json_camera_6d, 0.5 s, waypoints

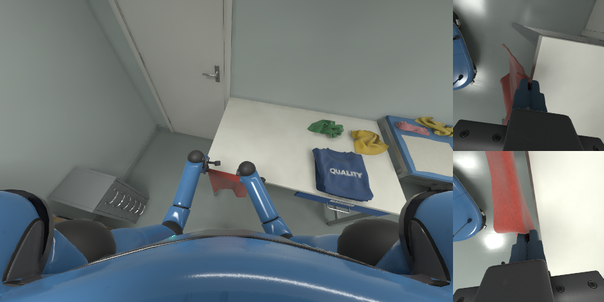R 103 149 872, 6 31 95, 24 -93 28, 5. L -122 100 904, 7 30 95, 24 -93 28, 4. Base. Head 0 57. Camera 1756, 0 -54 -84
{"right": {"position": [0.103, 0.149, 0.872], "rotation": [-0.968, -0.211, 0.134, 0.241, -0.929, 0.282], "gripper": 0.005}, "left": {"position": [-0.122, 0.100, 0.904], "rotation": [-0.968, -0.207, 0.139, 0.239, -0.930, 0.279], "gripper": 0.004}, "base": [0.000, 0.000, 0.000], "head": [0.000, 0.999]}

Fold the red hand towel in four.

{"right": {"position": [0.103, 0.149, 0.872], "rotation": [-0.968, -0.210, 0.136, 0.242, -0.928, 0.284], "gripper": 0.003}, "left": {"position": [-0.123, 0.100, 0.904], "rotation": [-0.968, -0.207, 0.138, 0.239, -0.929, 0.282], "gripper": 0.002}, "base": [0.020, -0.005, 0.000], "head": [0.003, 1.000]}
